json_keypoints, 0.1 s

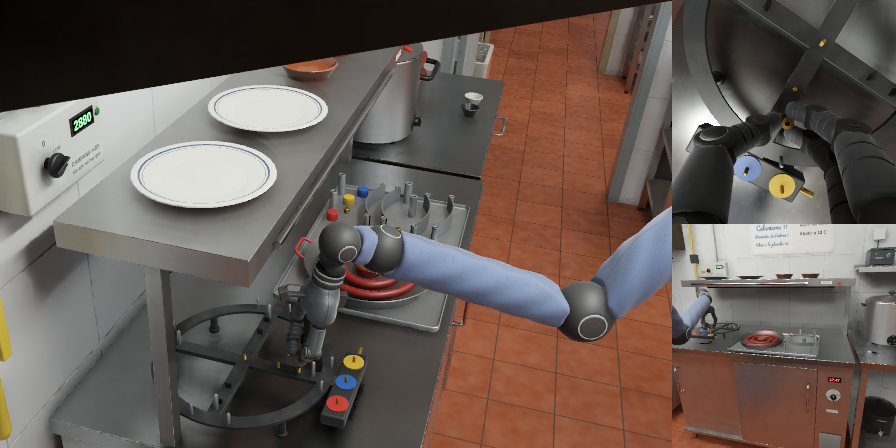R 966 -377 98, 23 -5 -97, -3 -100 4, 3, tips 0 -14 177, 15 11 178, -15 11 178. Base. Camera 1214 727 1070, -23 -83 -51, -97 23 5
{"arm": {"points": [938.7, -371.2, 214.7, 966.3, -365.3, 97.5, 965.6, -387.9, 98.4], "thumb": [0.0, -14.0, 176.6], "index": [15.2, 11.1, 177.7], "middle": [-15.2, 11.2, 178.2]}, "base": [0.0, 0.0, 0.000]}

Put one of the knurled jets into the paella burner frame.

{"arm": {"points": [961.1, -364.7, 207.5, 965.8, -354.8, 87.6, 966.0, -374.8, 87.6], "thumb": [0.0, -10.6, 175.2], "index": [15.2, 9.1, 176.7], "middle": [-15.2, 7.0, 176.7]}}
